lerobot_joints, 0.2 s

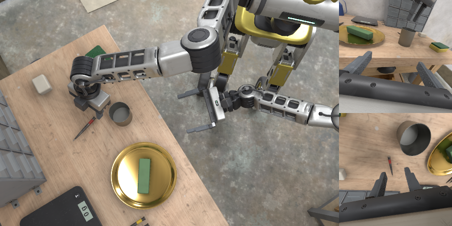R joints 115 2 110 80 76 69 -58, 471 -532 117, 26 -6 -96, 35 93 4, 43. L joints 80 -3 -116 95 -26 -40 -65, 396 -252 41, 45 -87 -18, -89 -46 0, 110. Torso joints 386. Camera 623 -261 1016, -22 -4 -98, -23 97 1
{"right_j1.pos": 114.8, "right_j2.pos": 2.2, "right_j3.pos": 109.6, "right_j4.pos": 79.9, "right_j5.pos": 75.8, "right_j6.pos": 68.8, "right_j7.pos": -57.6, "right_grip.pos": 40, "left_j1.pos": 79.7, "left_j2.pos": -2.8, "left_j3.pos": -115.5, "left_j4.pos": 94.6, "left_j5.pos": -25.7, "left_j6.pos": -40.1, "left_j7.pos": -65.5, "left_grip.pos": 100, "t1.pos": 386.0}

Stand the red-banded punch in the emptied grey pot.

{"right_j1.pos": 108.2, "right_j2.pos": 9.3, "right_j3.pos": 107.6, "right_j4.pos": 61.8, "right_j5.pos": 69.7, "right_j6.pos": 76.3, "right_j7.pos": -41.2, "right_grip.pos": 30, "left_j1.pos": 79.7, "left_j2.pos": -2.8, "left_j3.pos": -115.5, "left_j4.pos": 94.6, "left_j5.pos": -25.8, "left_j6.pos": -40.1, "left_j7.pos": -65.5, "left_grip.pos": 100, "t1.pos": 386.1}
